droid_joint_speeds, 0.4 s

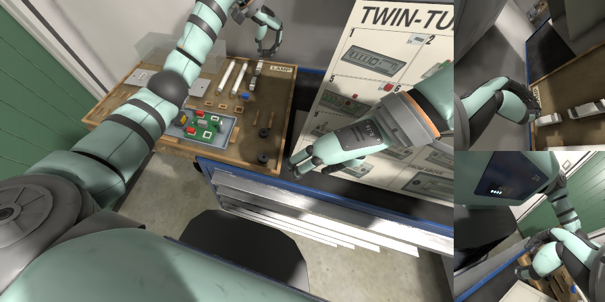R joints 92 72 -56 137 144 -72 -5, 284 -79 1059, 0 0 -100, -34 94 0, 37, tips 13 15 104, 20 64 106, 5 64 105. L joints 82 21 -11 61 96 -115 5, 644 72 1058, 6 1 -100, -40 92 -1, 14, tips 13 -26 104, 20 -52 105, 5 -52 105. Torso joints 215. Base. Head 18 52. Camera 146 23 1320, 45 19 -87, 31 -95 -5

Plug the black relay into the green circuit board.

[-0.03, -0.01, -0.02, 0.00, -0.03, 0.01, -0.02, 0.54, 0.000, 0.000, 0.000, 0.000, 0.000, 0.000, 0.000, 0.000, 0.000, -0.02, -0.01, 0.00, -0.01, -0.02, 0.03, -0.03, 1.00, 0.000, 0.000, 0.000, 0.000, 0.000, 0.000, 0.000, 0.000, 0.000, 0.007, 0.000, 0.000, 0.000, 0.00, 0.00]
